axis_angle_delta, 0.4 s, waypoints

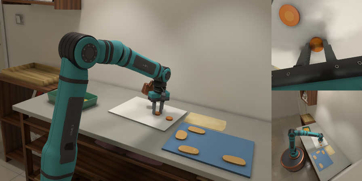R 669 -209 26, 0 0 -100, -71 71 0, 32. Camera -574 -574 600, 87 35 -33, 40 -92 7

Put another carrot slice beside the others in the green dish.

position: -0.1 1.5 4.5; gripper: 3.1
